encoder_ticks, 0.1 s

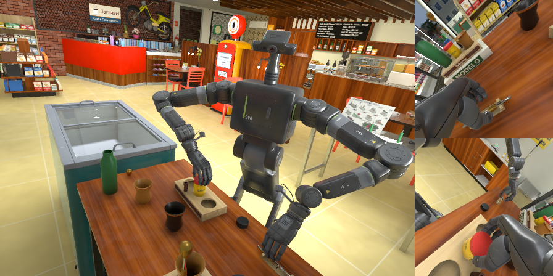R joints 65 57 -90 122 82 -45 -26, 313 -114 112, -1 0 -100, 8 100 0, 53, tips 15 11 125, 21 79 125, 4 79 125, -13 72 121, -27 74 109. L joints 62 68 -94 111 38 -36 49, 424 280 58, 0 0 -100, -94 33 0, 32, tips 15 -23 125, 21 -71 126, 4 -70 125, -12 -71 122, -28 -73 109. Torso joints 373. Base. Camera 1091 396 703, -78 -50 -38, -57 81 10
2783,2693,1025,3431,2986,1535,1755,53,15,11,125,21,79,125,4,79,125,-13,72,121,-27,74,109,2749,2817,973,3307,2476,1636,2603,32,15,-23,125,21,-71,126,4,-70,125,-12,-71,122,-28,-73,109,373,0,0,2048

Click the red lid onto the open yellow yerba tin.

2765,2685,1016,3413,2973,1547,1746,38,17,48,116,20,57,121,5,66,123,-12,68,121,-27,73,109,2750,2816,973,3305,2479,1636,2601,32,15,-24,125,21,-71,126,4,-70,125,-12,-71,122,-27,-73,109,373,0,0,2048
